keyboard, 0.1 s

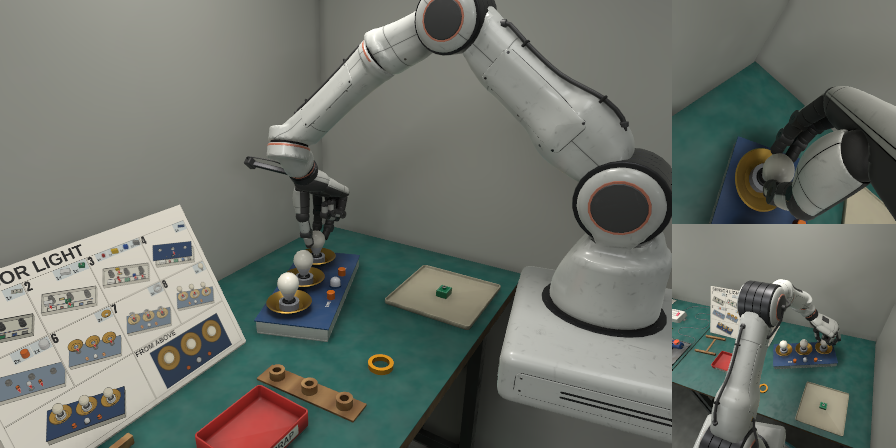R -57 490 1140, 0 100 0, 45 0 89, 34, tips 22 37 176, 34 91 178, 8 94 177, -14 58 81, -31 59 74. Base. Camera 594, 0 37 93, 100 1 0

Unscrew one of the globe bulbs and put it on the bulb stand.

> q10 x15 ring 0 2 0
